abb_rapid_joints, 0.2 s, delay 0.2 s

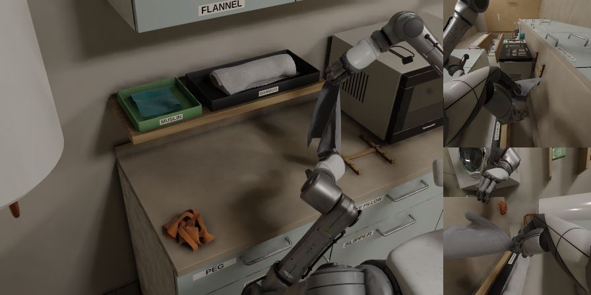R joints 84 40 -33 78 106 -80 -81, 747 -44 349, 56 37 -74, -55 83 -1, 0, tips 19 52 134, 27 59 137, 7 52 136, -12 51 132. L joints 29 16 -34 140 4 -82 -29, 579 56 162, 84 10 -54, -27 94 -23, 36, tips 14 -25 134, 25 -77 135, 6 -77 135, -11 -78 132. Torso joints 663. Base. Camera -330 543 996, 78 -18 -61, -23 -97 -1
T_ROB_R: MoveAbsJ [83.7,39.9,-32.8,77.5,105.6,-79.9,-80.6], vmax, fine, tool0;
T_ROB_R: g_MoveTo 0.0;
T_ROB_R: Set_thumb [18.7,51.8,134.1];
T_ROB_R: Set_index [26.8,58.5,136.9];
T_ROB_R: Set_middle [6.8,51.6,135.7];
T_ROB_R: Set_ring [-11.6,51.5,131.7];
T_ROB_L: MoveAbsJ [29.5,15.8,-33.9,140.1,4.4,-82.5,-28.9], vmax, fine, tool0;
T_ROB_L: g_MoveTo 35.9;
T_ROB_L: Set_thumb [14.3,-24.8,134.0];
T_ROB_L: Set_index [24.8,-77.1,135.4];
T_ROB_L: Set_middle [6.4,-76.8,135.3];
T_ROB_L: Set_ring [-11.3,-78.0,131.5];
Set_torso [662.9];
Set_base [0.0,0.0,0.0];

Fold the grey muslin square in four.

T_ROB_R: MoveAbsJ [83.7,39.9,-32.8,77.5,105.6,-79.9,-80.7], vmax, fine, tool0;
T_ROB_R: Set_thumb [23.4,89.8,111.6];
T_ROB_R: Set_index [18.7,31.7,124.2];
T_ROB_R: Set_middle [4.7,39.1,128.2];
T_ROB_R: Set_ring [-11.6,51.6,131.8];
T_ROB_L: MoveAbsJ [31.6,14.4,-39.3,136.8,-2.6,-81.2,-30.7], vmax, fine, tool0;
T_ROB_L: g_MoveTo 37.9;
T_ROB_L: Set_thumb [14.3,-23.8,134.0];
T_ROB_L: Set_index [24.8,-77.5,136.2];
T_ROB_L: Set_middle [6.4,-77.8,135.3];
T_ROB_L: Set_ring [-11.3,-77.9,131.5];
Set_base [-0.2,0.0,0.0];
